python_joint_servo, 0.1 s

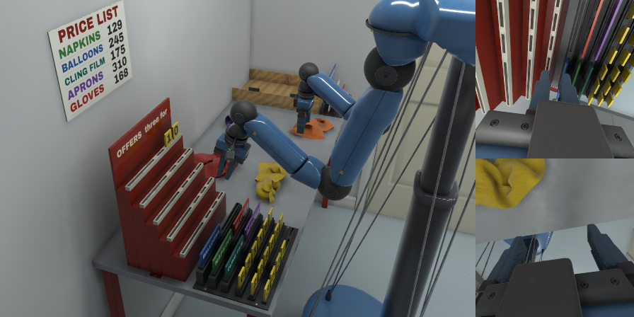R joints 24 -4 118 0 -114 -23, 371 -342 212, 0 0 -100, 0 -100 0, 94. L joints -3 8 119 -1 -112 -88, 498 200 294, 26 0 -97, -97 0 -26, 18. Torso joints 845. Base. Camera 66 1286 1097, 28 -79 -54, -94 -34 1
right.servo_j([0.411, -0.068, 2.063, 0.002, -1.994, -0.410])
right.gripper.move(0.094)
left.servo_j([-0.045, 0.133, 2.083, -0.016, -1.955, -1.533])
left.gripper.move(0.018)
torso.move(0.845)
base.move(0.000, 0.000, 0.000)

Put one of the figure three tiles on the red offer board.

left.servo_j([-0.012, 0.015, 2.129, -0.006, -1.948, -1.561])
